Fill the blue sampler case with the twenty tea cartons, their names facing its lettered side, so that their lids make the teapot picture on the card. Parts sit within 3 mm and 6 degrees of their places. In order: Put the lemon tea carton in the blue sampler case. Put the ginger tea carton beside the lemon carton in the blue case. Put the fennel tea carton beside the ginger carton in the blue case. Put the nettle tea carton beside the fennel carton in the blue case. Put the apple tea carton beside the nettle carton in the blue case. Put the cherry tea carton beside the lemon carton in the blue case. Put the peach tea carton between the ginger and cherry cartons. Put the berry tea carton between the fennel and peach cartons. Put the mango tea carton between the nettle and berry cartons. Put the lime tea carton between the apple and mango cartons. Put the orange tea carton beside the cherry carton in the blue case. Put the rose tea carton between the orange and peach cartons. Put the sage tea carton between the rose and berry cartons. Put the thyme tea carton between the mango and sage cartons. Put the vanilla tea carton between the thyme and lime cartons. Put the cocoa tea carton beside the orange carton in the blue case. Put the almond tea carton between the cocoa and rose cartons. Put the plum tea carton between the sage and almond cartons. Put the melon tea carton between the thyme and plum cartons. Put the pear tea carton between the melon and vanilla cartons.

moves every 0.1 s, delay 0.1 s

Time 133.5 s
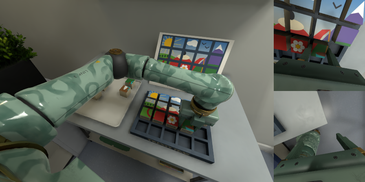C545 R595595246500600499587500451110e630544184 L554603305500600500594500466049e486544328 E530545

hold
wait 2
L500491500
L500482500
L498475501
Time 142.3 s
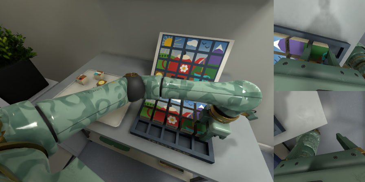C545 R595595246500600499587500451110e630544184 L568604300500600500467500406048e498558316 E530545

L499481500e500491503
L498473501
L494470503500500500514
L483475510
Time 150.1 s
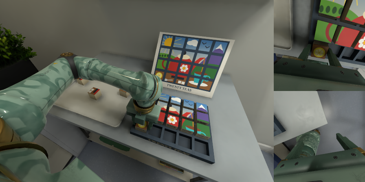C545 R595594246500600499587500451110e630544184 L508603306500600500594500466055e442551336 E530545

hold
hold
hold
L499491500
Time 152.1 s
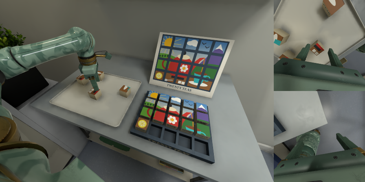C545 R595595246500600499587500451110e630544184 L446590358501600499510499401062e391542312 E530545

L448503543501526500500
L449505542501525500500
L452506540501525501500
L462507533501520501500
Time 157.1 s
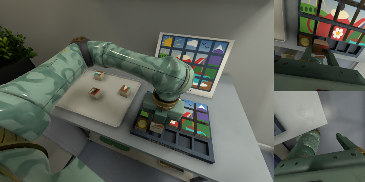C545 R595595246500600499587500451110e630544184 L522591302500600500594500466044e459539337 E530545

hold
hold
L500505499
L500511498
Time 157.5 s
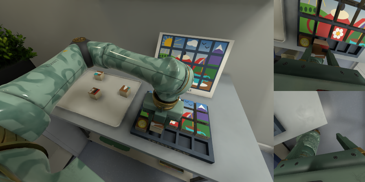C545 R595595246500600499587500451110e630544184 L522592302500600500594500466044e459539337 E530545

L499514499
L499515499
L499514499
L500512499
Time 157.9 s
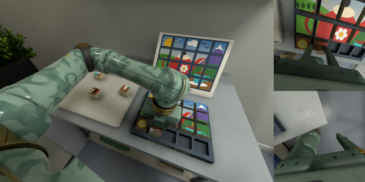C545 R595595246500600499587500451110e630544184 L522598301500600500594500466039e459543337 E530545

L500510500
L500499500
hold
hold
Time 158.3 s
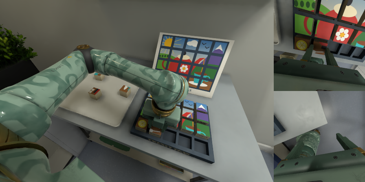C545 R595595246500600499587500451110e630544184 L522599301500600500594500466040e459544336 E530545

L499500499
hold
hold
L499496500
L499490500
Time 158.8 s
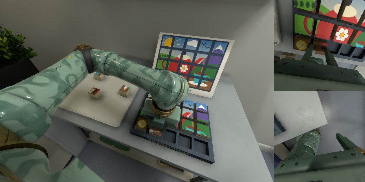C545 R595595246500600499587500451110e630544184 L522599301500600500594500466040e459544337 E530545

L499484500500501500500
L496481502500502500522
L486484509500508500500
L475489517500515500500e469502502
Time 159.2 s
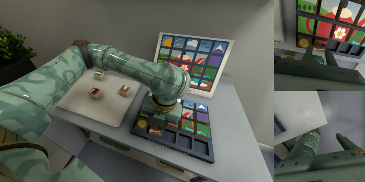C545 R595595246500600499587500451110e630544184 L520592302500600501593500462061e455539337 E530545

L464495524500522500500e454510501
L456499530500527501500e445512497
L453500532500529501500e440512492
L451500533500530501500e440511486
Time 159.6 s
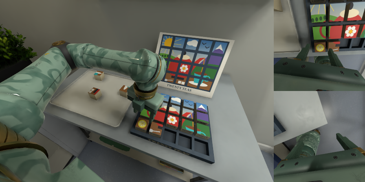C545 R595595246500600499587500451110e630544184 L506590312500600500578500437062e439542337 E530545

L451500533500530501500e443509482
L451500533500530501500e447506478
L451500534500530501500
L450500534500530500500
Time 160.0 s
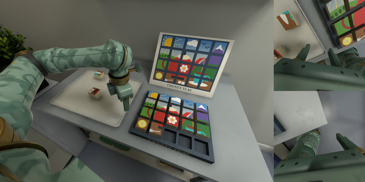C545 R595595246500600499587500451110e630544184 L485590326500600500541500409062e413546328 E530545

L450501533500530500500
L451502533501529501500
L452504533501529501500
L454506532500528500500
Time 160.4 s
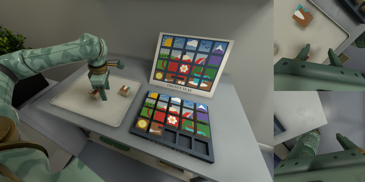C545 R595595246500600499587500451110e630544184 L461591342500600500491500400062e393544314 E530545

L461507527500523500500
L471507519501517500500
L483506511501510501500
L493503505501504501500
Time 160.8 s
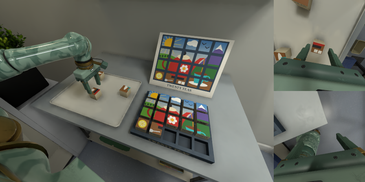C545 R595595246500600499587500451110e630544184 L446594353500600499461500408062e388542309 E530545

hold
hold
L499504500500501500500
L498510501
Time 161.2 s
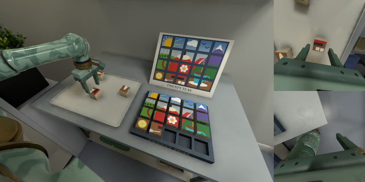C545 R595595246500600499587500451110e630544184 L445595353500600500459500409062e388542309 E530545

L498518501500501500500
L499522500
L500518500
L500510500501500500478
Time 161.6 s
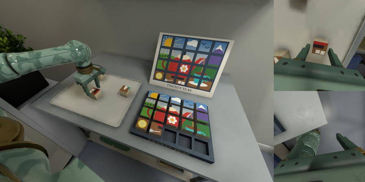C545 R595595246500600499587500451110e630544184 L444602354500600499457499410062e388543308 E530545

hold
hold
hold
L500492500
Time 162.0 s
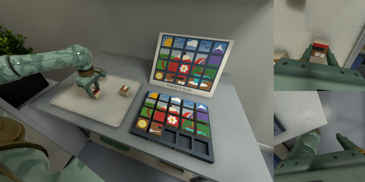C545 R595595246500600499587500451110e630544184 L444604354500600500457500410045e388543308 E530545

L500484499
L502475498500499500500
L506469496500497500500
L517469489499491500500
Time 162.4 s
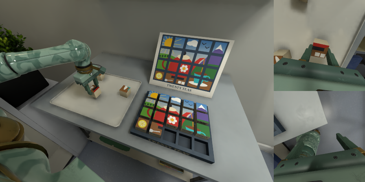C545 R595595246500600499587500451110e630544184 L445596353500600501459500409045e388542309 E530545

L530474481499485500500
L541485474500479500500
L548494469500475500500
L550498467499474500500
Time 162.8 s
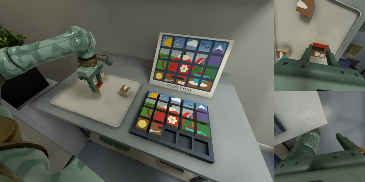C545 R595595246500600499587500451110e630545184 L460587344500600501484501401045e396545317 E530545

L551499467499473500500
L552500467500473500500
L552500466500473499500
L552500466499473499500
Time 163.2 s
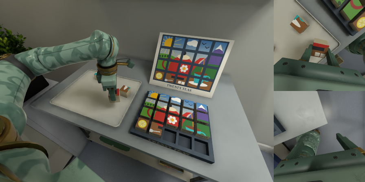C545 R595595246500600499587500451110e630545184 L482587330499600501524501403045e414546329 E530545

L551500466499473499500
L551499467500473499500
L552499467500473499500
L552500466500473499500
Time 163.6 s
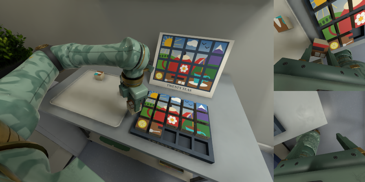C545 R595595246500600499587500451110e630545184 L505587316499600501561501421044e440541337 E530545

L551500466500473499500e562488501
L550499468499474499500e559490495
L546500470499476499500e553490491
L535503476500482498500e539494491
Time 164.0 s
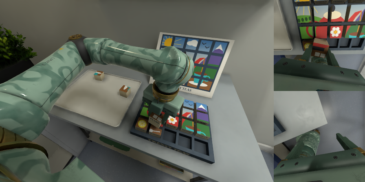C545 R595595246500600499587500451110e630544184 L527587302499600500587501451044e466535335 E530545

L524505484500488498500e525500493
L512507493499494499500
L504508497
L501506499500499499500
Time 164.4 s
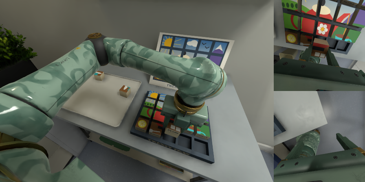C545 R595595246500600499587500451110e630545184 L535589297500600500594500465044e473536333 E530545

L500503500
L500501500500500500500
hold
hold
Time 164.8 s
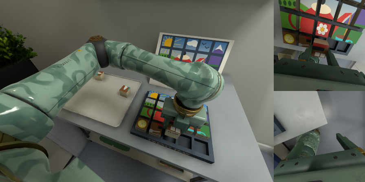C545 R595595246500600499587500451110e630544184 L536591297500600500594500465044e473537333 E530545

L499505498
L499511497
L499515498500499500500
L499515499
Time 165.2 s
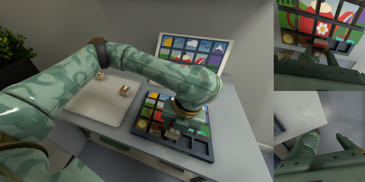C545 R595595246500600499587500451110e630544184 L535594296500600500594500466044e473539333 E530545

L499513499
L499512499
L500511499
L500510500
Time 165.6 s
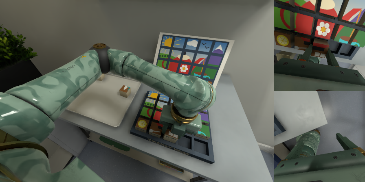C545 R595595246500600499587500451110e630544184 L535600296500600500594500466044e473543333 E530545

L500508500
L500507499500500500510
L500504499500500500504
hold
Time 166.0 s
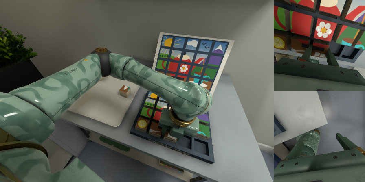C545 R595595246500600499587500451110e630544184 L536604296500600500594500466054e474546333 E530545

hold
hold
hold
hold
hold
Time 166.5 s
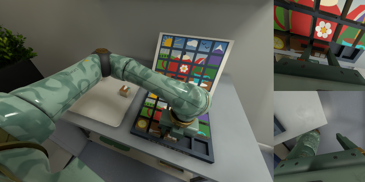C545 R595595246500600499587500451110e630544184 L535604296500600500594500466048e473546333 E530545

L500491500e500497501
L499481500e500490501
L498473501
L495470504500500500514
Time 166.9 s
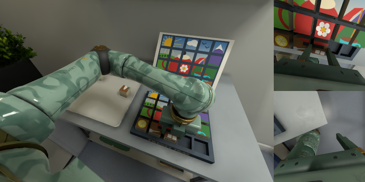C545 R595595246500600499587500451110e630544184 L535597296500600500594500466048e473541333 E530545

L486477514
L476486525500499500500
L467494535e455501509
L461498541500499500500e447506507
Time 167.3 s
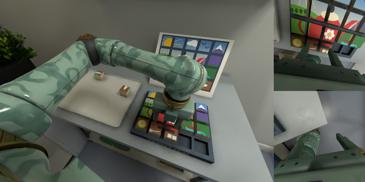C545 R595595246500600499587500451110e630544184 L526590306501600500594499467062e459537337 E530545

L458500543500499501500e444506504
L457500544500499501500e446506499
L457500545500499501500e447505495
L457500545501498501500e451505492
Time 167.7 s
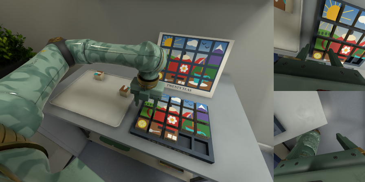C545 R595595246500600499587500451110e630544184 L507590325501600499595499468062e435539336 E530545

L457500545
L457500545500499501500
L457500545500499500500
L457501545501498500500
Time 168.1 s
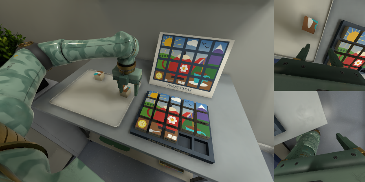C545 R595595246500600499587500451110e630544184 L488589345501600499595499470062e417541331 E530545

L457500545
L457500545500499501500
L457500545500499501500
L457501545501499501500
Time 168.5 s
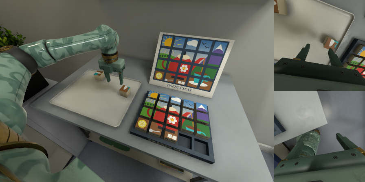C545 R595595246500600499587500451110e630544184 L469589364500600499596499472062e408541326 E530545

L457501545501498500500
L458502544
L459505544501499501500
L461508542501499501500
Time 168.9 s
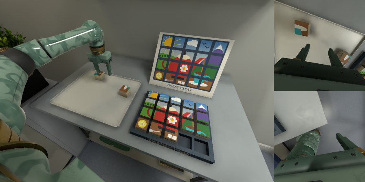C545 R595595246500600499587500451110e630544184 L452590381501600499596499474062e407542325 E530545

L469509533
L477508524
L487505513502499501500
L496503505
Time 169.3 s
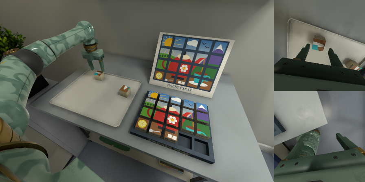C545 R595595246500600499587500451110e630544183 L440594395501600499597499475062e412544328 E530545

hold
hold
hold
hold
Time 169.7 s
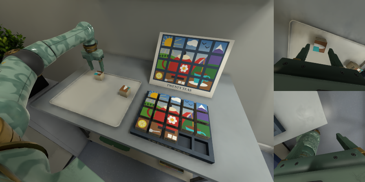C545 R595595246500600499587500451110e630544184 L439594395500600500597500475062e412544328 E530545

L501504499
L502509498
L501516499
L500521499
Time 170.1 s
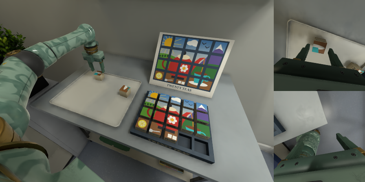C545 R595595246500600499587500451110e630544184 L440598395500600500597500475062e412546328 E530545

L500517499
L500510499500500500478
hold
L500500500
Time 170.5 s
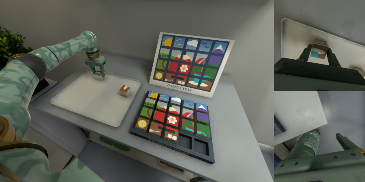C545 R595595246500600499587500451110e630544184 L440604394500600500597500475045e412548328 E530545

hold
hold
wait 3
L500492499
L500483499
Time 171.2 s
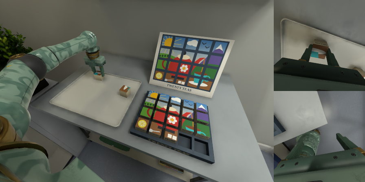C545 R595595246500600499587500451110e630544183 L440602394500600500597500475045e412547327 E530545

L502474497500502500500
L506469494500506500500
L517470484500514500500
L528474473499524500500
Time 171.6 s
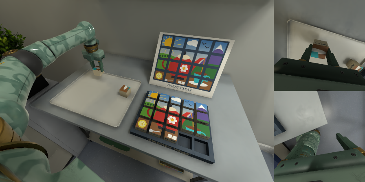C545 R595595246500600499587500451110e630544184 L444590391500600501594500465045e410543327 E530545

L538484463499533500500
L545494456499539500500
L549499452499542500500
L549500451499543500500
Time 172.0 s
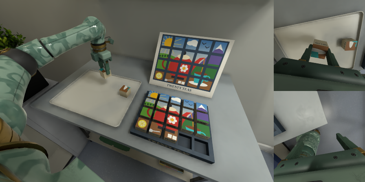C545 R595595246500600499587500451110e630544184 L460586376499600501567501426045e408543326 E530545

L549500452498542499500
L550500452498542499500
L550500452499543500500
L550500452499543500500
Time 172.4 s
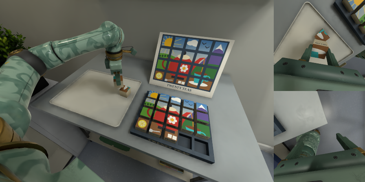C545 R595595246500600499587500451110e630544184 L484586353500600501501501400045e417545330 E530545

L550500451499543500500
L549500451499542499500
L549499452499542499500
L549499453500542499500
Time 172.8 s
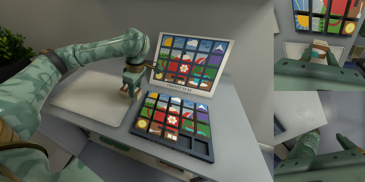C545 R595595246500600499587500451110e630544184 L506586332500600500440500420045e436548336 E530545

L549500453500542499500e558510502
L549500452500542500500e562512496
L549499452500542500500e563511491
L548499452499542499500e561506487
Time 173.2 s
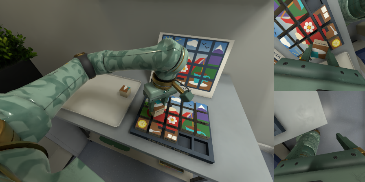C545 R595595246500600499587500451110e630545184 L528586312499600501404499473045e463552335 E530545

L547500454499540499500e557503483
L543501458500537499500
L533503468500528499500
L522505479500518499500e523505486
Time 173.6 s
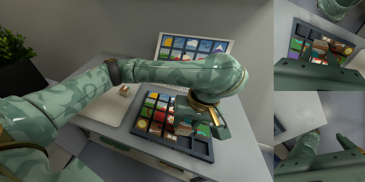C545 R595595246500600499587500451110e630544184 L546587294499600501404499527045e485553327 E530545

L510507490499509499500e509504493
L503507497499503499500
L500506500
hold
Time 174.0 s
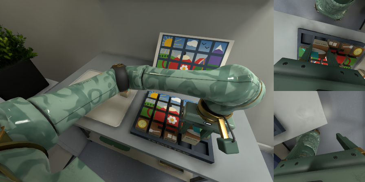C545 R595595246500600499587500451110e630545184 L549590291500600500406500535045e488556325 E530545

L500501500
hold
hold
hold
L499505499
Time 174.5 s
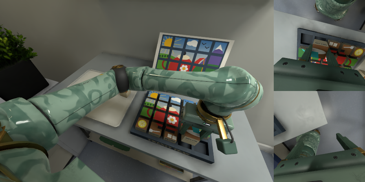C545 R595595246500600499587500451110e630544184 L549591292500600500406500535045e488556325 E530545

L499511499
L499515499
L500516499
L500514499
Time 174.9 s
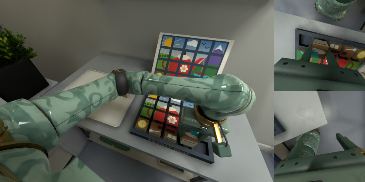C545 R595595246500600499587500451110e630544184 L549596291500600499406500535045e487559324 E530545

L500511499
L499511500
L499510500
L500508499
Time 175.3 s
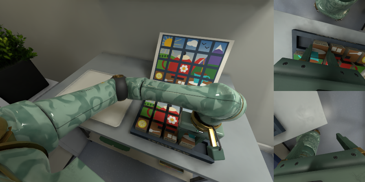C545 R595595246500600499587500451110e630544184 L549602291500600499406500535045e486565322 E530545

L500506499501500500510
L500504500501500500504
hold
hold
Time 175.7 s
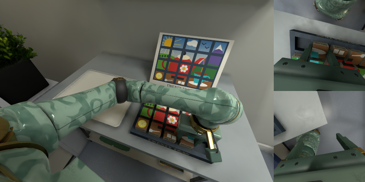C545 R595595246500600499587500451110e630545184 L549604291500600500406500535049e486567322 E530545

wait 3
L500491499
L499481500e503487504
L498474502
L495471505500500500513
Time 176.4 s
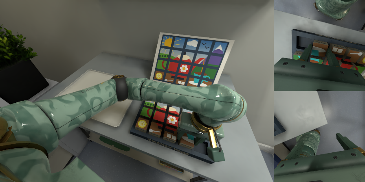C545 R595595246500600499587500451110e630545184 L549599291500600500406500535049e487561323 E530545

L485476515
L474485527499501500500
L464493539499502500500e457501519
L457498546500503500500e447501519
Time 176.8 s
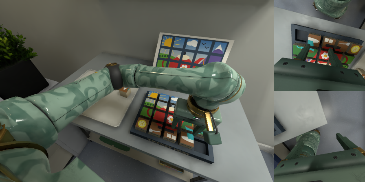C545 R595595246500600499587500451110e630544184 L543590298500600500406500535062e480555329 E530545

L454501549e442497517
L453500550500502501500e442500511
L452500550500503501500e445504504
L452501551500503501500e447503500
